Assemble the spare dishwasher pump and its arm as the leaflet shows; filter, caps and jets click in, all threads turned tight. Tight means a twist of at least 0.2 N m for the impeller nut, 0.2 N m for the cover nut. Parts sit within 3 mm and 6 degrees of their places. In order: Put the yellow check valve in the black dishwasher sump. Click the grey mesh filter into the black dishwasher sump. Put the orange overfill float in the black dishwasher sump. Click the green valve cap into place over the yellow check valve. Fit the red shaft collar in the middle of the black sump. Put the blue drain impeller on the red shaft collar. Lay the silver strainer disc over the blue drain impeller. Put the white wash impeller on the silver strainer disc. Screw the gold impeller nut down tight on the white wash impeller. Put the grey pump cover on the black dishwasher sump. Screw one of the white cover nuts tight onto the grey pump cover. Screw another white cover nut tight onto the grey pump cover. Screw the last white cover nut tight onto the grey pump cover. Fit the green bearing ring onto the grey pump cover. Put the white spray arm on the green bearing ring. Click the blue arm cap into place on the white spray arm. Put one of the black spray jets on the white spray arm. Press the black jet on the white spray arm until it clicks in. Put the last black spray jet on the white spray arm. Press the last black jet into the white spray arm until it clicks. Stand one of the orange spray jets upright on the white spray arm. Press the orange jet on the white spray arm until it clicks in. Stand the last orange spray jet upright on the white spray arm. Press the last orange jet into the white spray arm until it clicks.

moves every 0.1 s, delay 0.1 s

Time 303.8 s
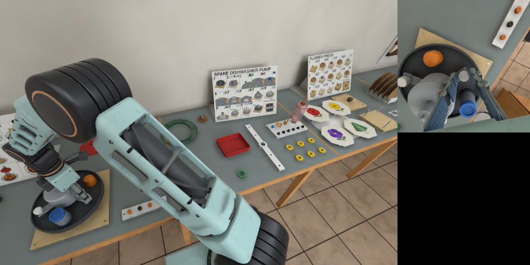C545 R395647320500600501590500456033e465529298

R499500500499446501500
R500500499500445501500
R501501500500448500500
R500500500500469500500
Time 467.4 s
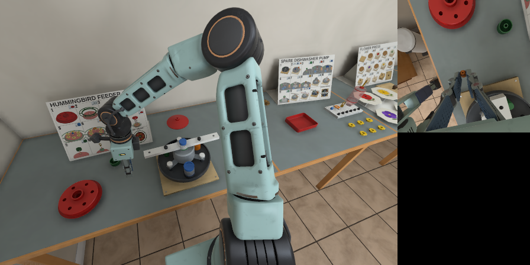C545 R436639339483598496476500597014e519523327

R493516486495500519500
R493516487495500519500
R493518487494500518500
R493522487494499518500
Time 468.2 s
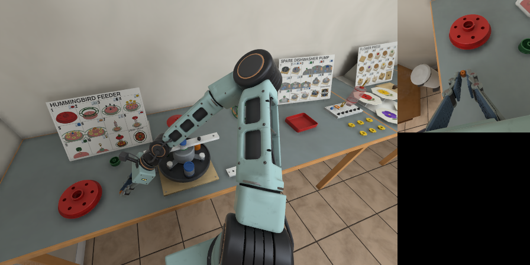C545 R429659328436575483475500597014e538544342

R499522498
R500512499
hold
hold
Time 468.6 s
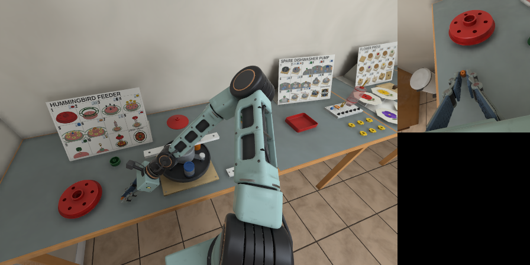C545 R429667327432571482475501597014e539556347

hold
R500503500
R500505501
R500506501
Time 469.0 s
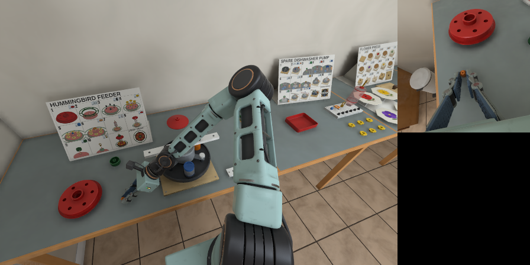C545 R429668327432571482475501597014e538556347

R501506501
R500507500501500499500
R500506500
hold
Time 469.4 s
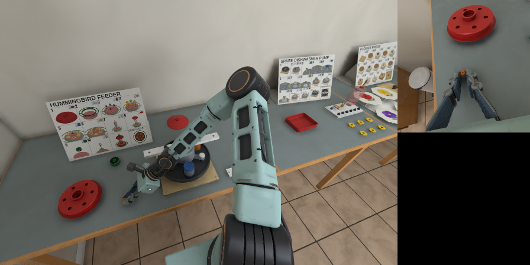C545 R429670327432571482475500597014e536557348

R500501501
hold
hold
R500501500
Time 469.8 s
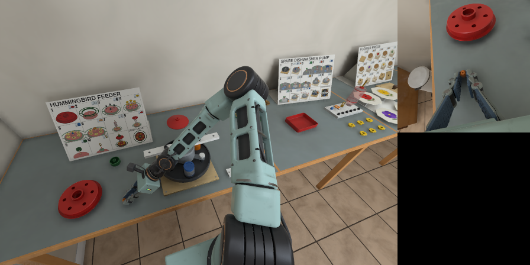C545 R429671327432572483475500597014e535556348

hold
R500501500
hold
hold
R500501500
R500502500
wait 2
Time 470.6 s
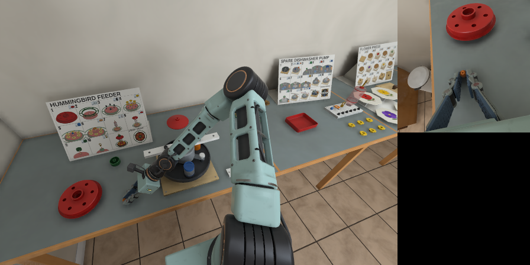C545 R429671327432571483475500597014e535557348

hold
R500501500499500500516
hold
hold
R500501500
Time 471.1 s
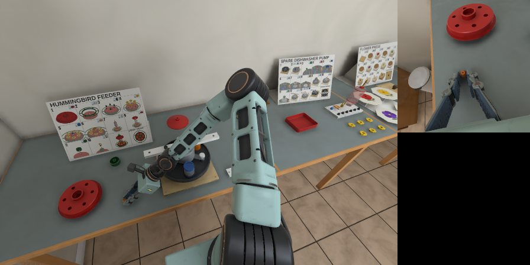C545 R429671327432571482475500597022e536558348

R501500500
R504497501
R508492503
R511488504
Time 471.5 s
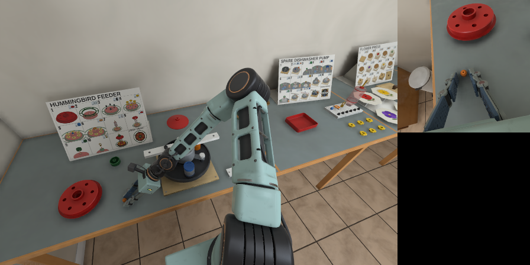C545 R430671327432571482475501597030e537558348

R512485504501500499500
R508479502501499497500
R501474500501498495500e503477490
R496478498503495490500
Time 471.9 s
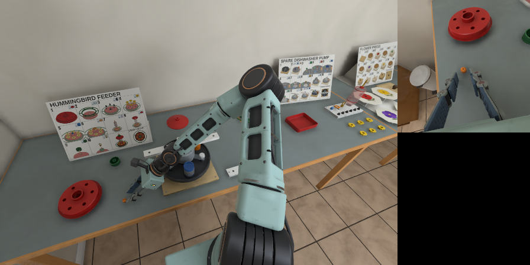C545 R434664329434573483475500597031e545553345

R493485497505493485500
R491491497506493483500
R492493498506493483500
R492496498507493484500
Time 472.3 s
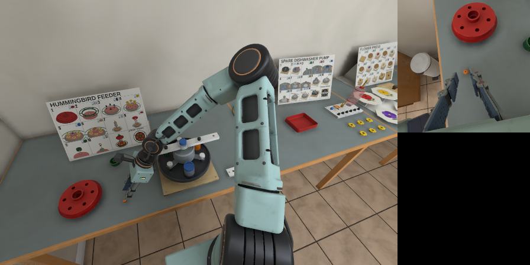C545 R432656328451586483466500594031e532539340

R492497498508493483500
R492499498508493484500
R492500498509492484500
R493504498509493484500
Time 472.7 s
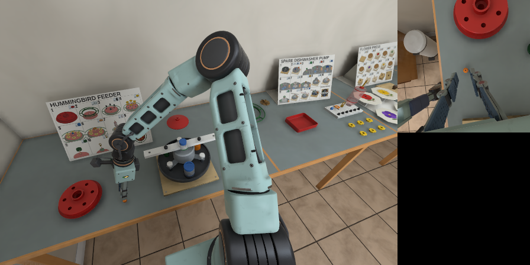C545 R428655327476596488456500590031e514533335

R492507498509493485500
R494512499507495489500
R497514500505497494500
R500509500
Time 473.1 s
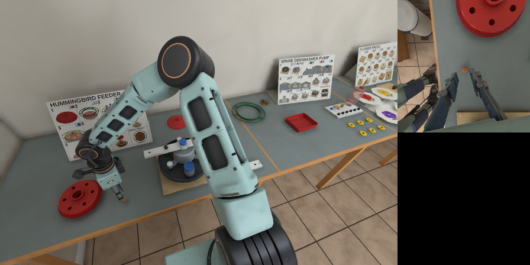C545 R425658326498600498448500585031e496534331

R500503500
hold
R500500500500500500500
R500501500
R499506500
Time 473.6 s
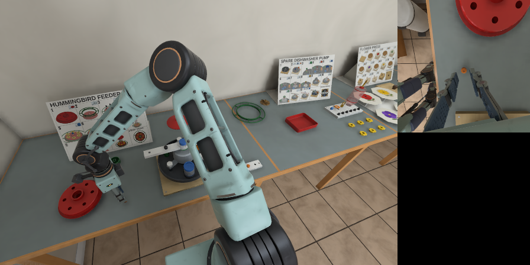C545 R425660326500600500447500585031e493535330

R499512500
R499515500
R500516500
R500514500500500499500
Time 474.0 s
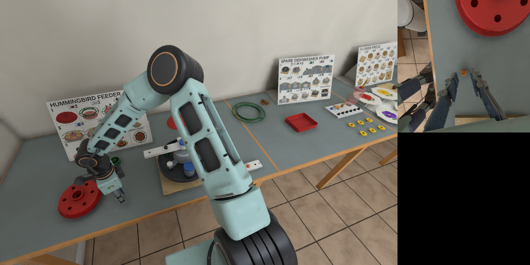C545 R425665326500600500447500585031e491538331

R500511500
R500507500500500500500
hold
hold
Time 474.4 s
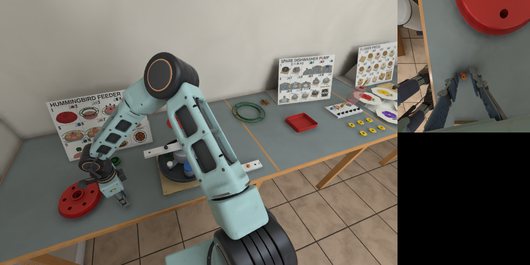C545 R425670326500600500447500585030e489541332

R500500500500500500469
hold
hold
hold
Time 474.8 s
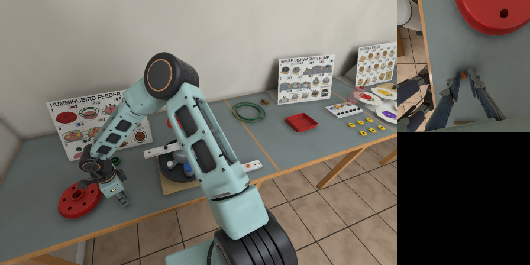C545 R425670326500600500447500585017e489541332

hold
hold
R500499500
R500491500
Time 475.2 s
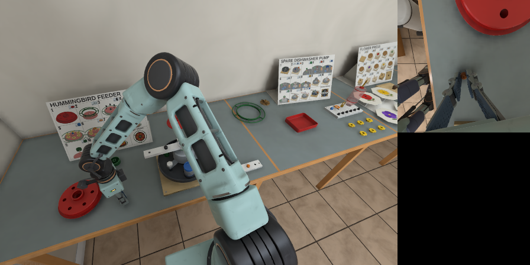C545 R425670326500600500447500585014e489541332

R501481501
R504469504500502500500
R506460508500503500500e520476491
R511456514500505500500e525474490
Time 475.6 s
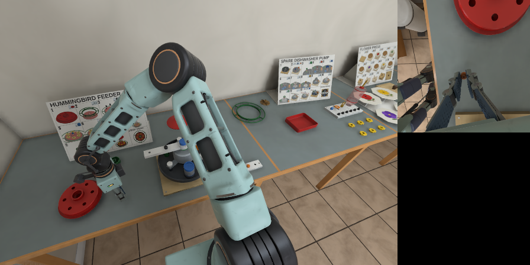C545 R426659327500600500449500586014e493536331

R516457520500508499500e529476491
R520461524499510499500e529480493
R522463528499511500500
R523467530500512500500
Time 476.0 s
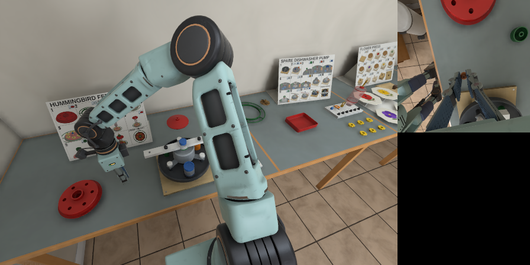C545 R433641336500600500460500592014e505525326

R525470532500513499500
R526472534500514499500
R527474535500514499500
R526480532500513500500
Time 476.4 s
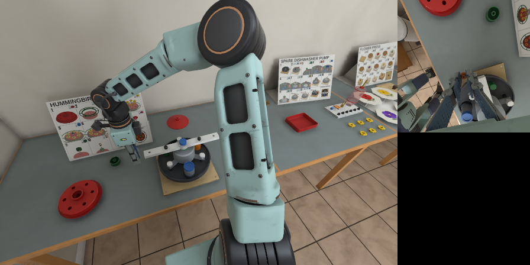C545 R445628350500600500479500598014e517519322

R523487528500511500500
R515498519500508499500
R509507511500505499500
R503508504
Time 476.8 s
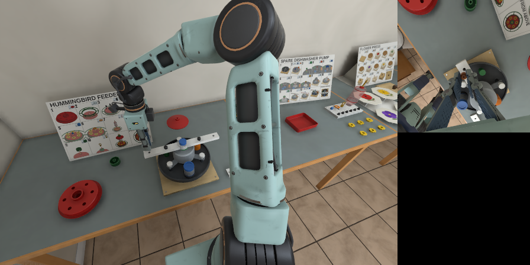C545 R453624360500600500493500600014e523517321

hold
R500500500
hold
R499500500
R497503499
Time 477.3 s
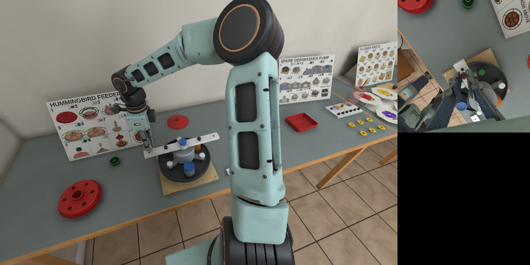C545 R454625361500600500494500600014e523518322

R494505498
R495507499
R498507499
hold
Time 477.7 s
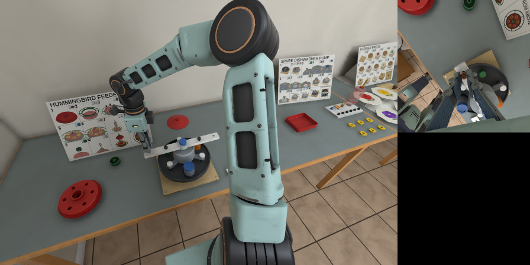C545 R452627360500600500494500600014e522519323

R500501500
hold
hold
R500501500
R500503500
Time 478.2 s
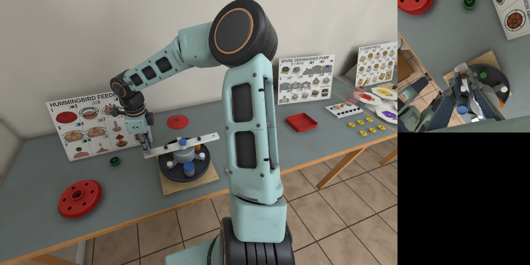C545 R452628360500600500494500600014e522519324

R500504500
R500503500
hold
hold
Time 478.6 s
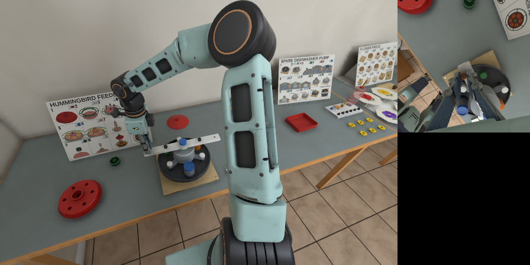C545 R452629360500600500494500600014e521520324

hold
R500497500
R501494501
R501492505
R501493508
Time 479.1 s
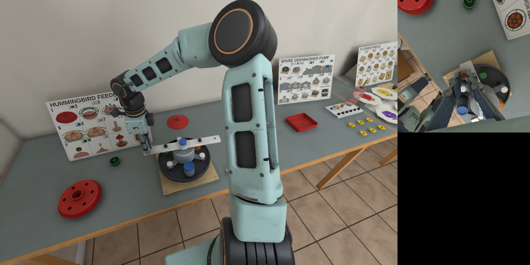C545 R452628360500600500494500600014e522520324

R501494509
R501495507
R501496504
hold
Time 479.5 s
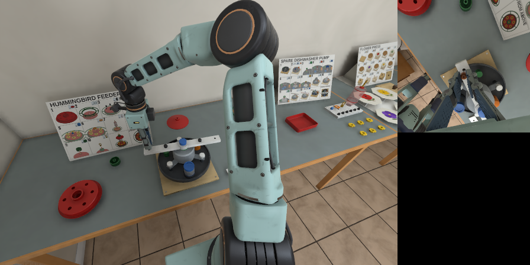C545 R453625364500600500494500600014e522520324

R500500501
hold
R500501500
R499505500
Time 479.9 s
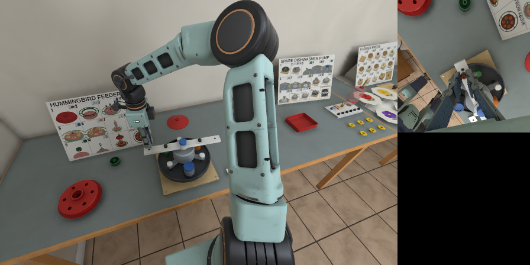C545 R453625364500600500494500600014e522520324

R499509500
R499510500
R499508499
R499507499
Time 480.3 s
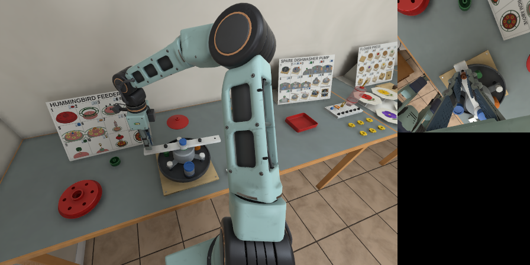C545 R453628364500600500494500600014e522521325

R500507500
hold
R500501500
hold
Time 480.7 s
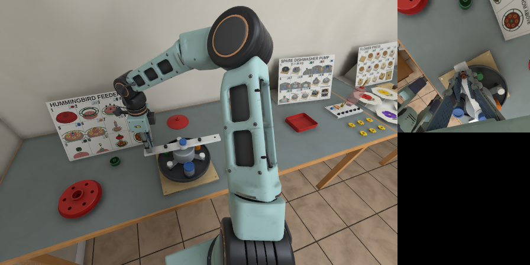C545 R452631364500600500494500600014e521522326

hold
R499500500
R497500500
R496501500
R497501499
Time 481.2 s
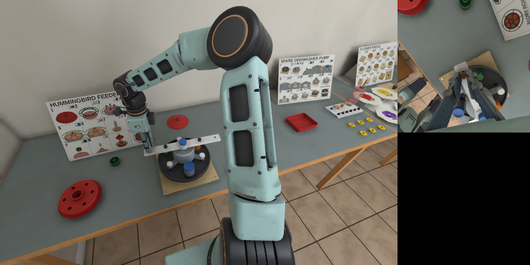C545 R452630364500600500494500600014e521522327

hold
hold
R498500500
hold
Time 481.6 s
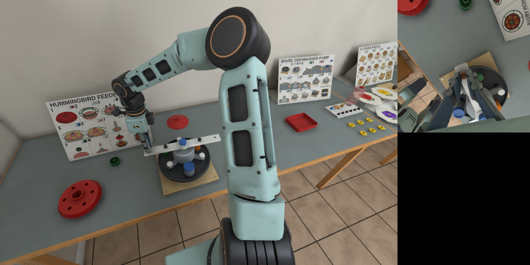C545 R451631364500600500494500600014e520522327

hold
R499502500
R498504499
hold
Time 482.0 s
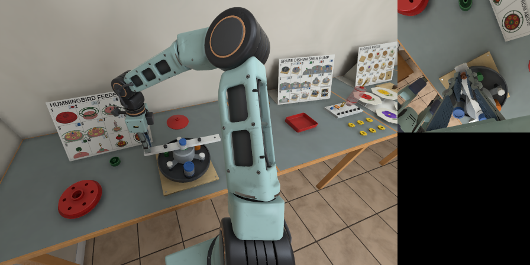C545 R451631364500600500494500600014e520523327

hold
hold
R499501500
R500499499
R501499498
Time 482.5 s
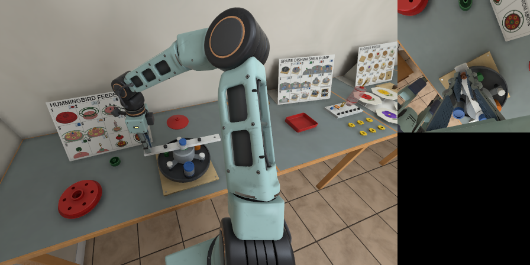C545 R451631364500600500494500600014e520523327

R501499496
R501499495
R501500495
R502500495
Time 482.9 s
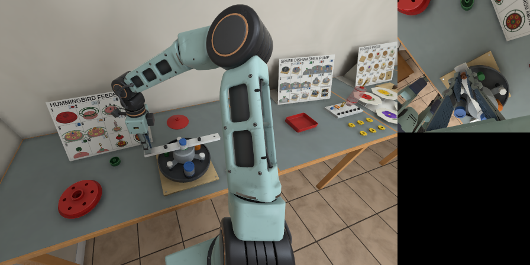C545 R452630362500600500494500600014e521522326

R502499495
hold
R500500499
hold
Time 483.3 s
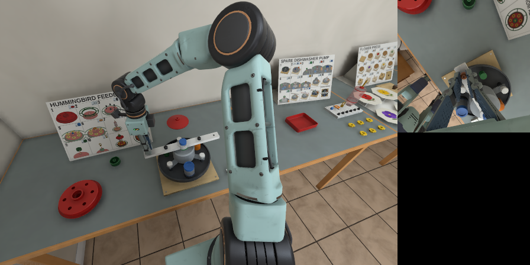C545 R452630361500600500494500600014e522520325

hold
R500499500
R501498501
hold
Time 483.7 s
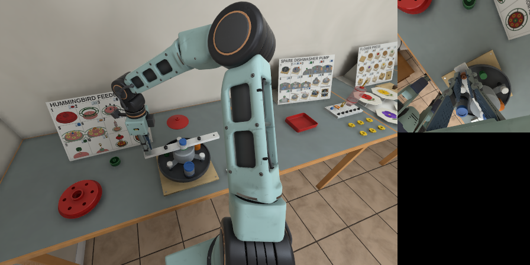C545 R452630361500600500494500600014e521520325

hold
R500500500
hold
R500500500500500500531
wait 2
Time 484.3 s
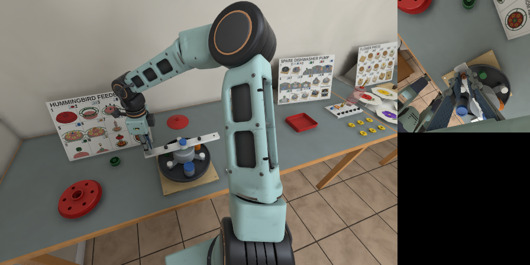C545 R452630361500600500494500600015e522520325

hold
hold
hold
hold
